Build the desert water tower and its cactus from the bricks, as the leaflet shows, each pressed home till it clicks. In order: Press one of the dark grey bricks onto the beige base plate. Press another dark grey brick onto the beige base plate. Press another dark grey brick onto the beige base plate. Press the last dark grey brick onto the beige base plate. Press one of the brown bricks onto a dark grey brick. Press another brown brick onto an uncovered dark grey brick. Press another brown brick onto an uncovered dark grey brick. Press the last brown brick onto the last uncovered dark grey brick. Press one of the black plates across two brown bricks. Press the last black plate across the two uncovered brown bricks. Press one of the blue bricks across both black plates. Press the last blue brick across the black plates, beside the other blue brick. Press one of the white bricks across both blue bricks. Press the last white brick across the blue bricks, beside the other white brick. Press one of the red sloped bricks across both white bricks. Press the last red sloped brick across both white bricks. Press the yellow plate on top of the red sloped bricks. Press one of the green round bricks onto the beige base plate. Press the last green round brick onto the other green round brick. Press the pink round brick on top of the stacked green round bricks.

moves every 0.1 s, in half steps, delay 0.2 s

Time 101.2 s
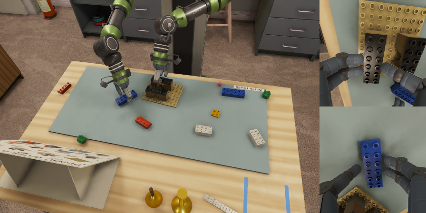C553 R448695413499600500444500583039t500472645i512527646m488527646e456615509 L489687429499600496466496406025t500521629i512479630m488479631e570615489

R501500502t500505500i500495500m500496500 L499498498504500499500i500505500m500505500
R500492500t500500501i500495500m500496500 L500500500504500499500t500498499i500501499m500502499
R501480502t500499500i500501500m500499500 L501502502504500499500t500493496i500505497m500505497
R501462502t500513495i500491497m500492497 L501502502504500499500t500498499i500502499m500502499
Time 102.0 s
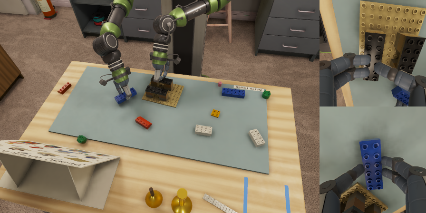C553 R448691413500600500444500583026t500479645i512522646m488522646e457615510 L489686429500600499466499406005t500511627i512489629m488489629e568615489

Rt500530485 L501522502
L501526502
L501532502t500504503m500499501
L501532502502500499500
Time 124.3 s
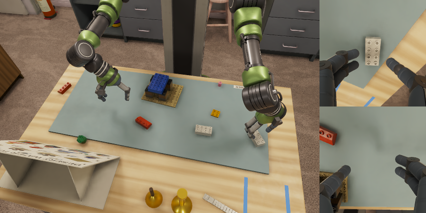C553 R442680399500600500401500512078t500452645i512547646m488547646e448610483 L579687358500600501598500522047t500533646i512468647m488468647e563600434

L499504502498496501500
L499512502498492501500
L501530502498492501500
L500542500t500496500i500505500m500505500
L501544502500496500500t500495500i500506500m500506500
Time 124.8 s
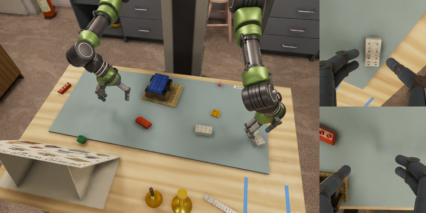C553 R442680399500600500401500512078t500452645i512547646m488547646e448610483 L578688358500600500597500524047t500533646i512468647m488468647e563599433

L499534502t500495500
L499520504t500495500i500506500m500506500
Lt500495500i500506500m500506500
Lt500495500i500506500m500506500
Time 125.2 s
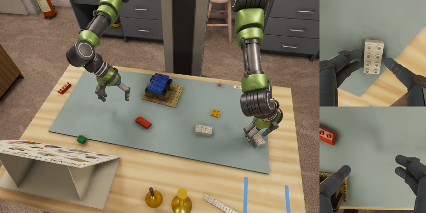C553 R442680399500600500401500512078t500452645i512547646m488547646e448610483 L579695357500600500596500526039t500528646i512473647m488473647e563595428

L501496502t500495500i500506500m500506500
L501488502t500499500i500501500m500503500
L501478502t500487495i500510496m500510496
L499462502t500474488i500520492m500519492
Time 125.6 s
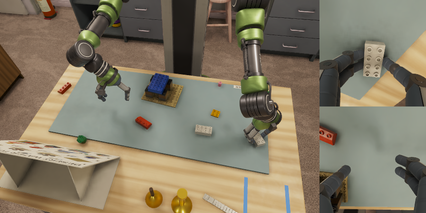C553 R442680399500600500401500512078t500452645i512547646m488547646e448610483 L578696358500600500596500526029t500524646i512478647m488478647e563594427

L499448504t500466482i500527488m500527488
L499448504
L499458504t500469484i500527488
Li500528488m500527488
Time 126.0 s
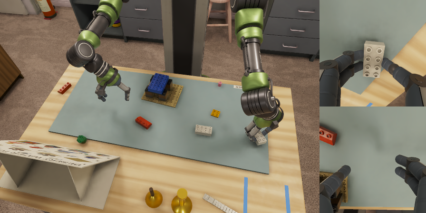C553 R442680399500600500401500512078t500452645i512547646m488547646e448610483 L578691357500600500596500526025t500521644i512479647m488479646e563597431

L501488502
hold
hold
hold
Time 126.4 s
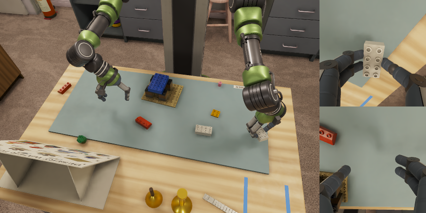C553 R442680399500600500401500512078t500452645i512547646m488547646e448610483 L578686358500600500596500526025t500521644i512479647m488479646e563600434

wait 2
R501498502e499506498 Le498508501
Re499516498 L499496502e499518504
Re500526500 Le498530509
Re500532500 Le499538511
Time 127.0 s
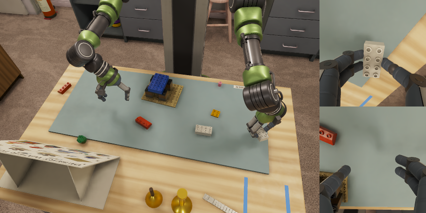C553 R442680399500600500401500512078t500452645i512547646m488547646e448610483 L579686358500600500596500526025t500521644i512479647m488479646e563600435

Re500538500 Le499544511
Re500544500 Le499550511
Re500548500 Le498554509
Re499552498 Le500556508
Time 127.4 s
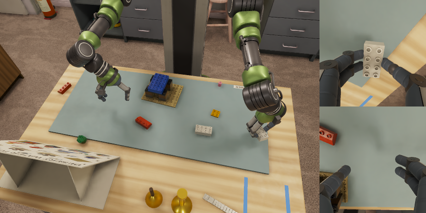C553 R442680399500600500401500512078t500452645i512547646m488547646e449615484 L578686358500600500596500526025t500521644i512479647m488479646e563606437

Re499552496 Le500558506
Re499552496 Le499558504
Re498552494 Le499556502
Re498552492 Le501554502
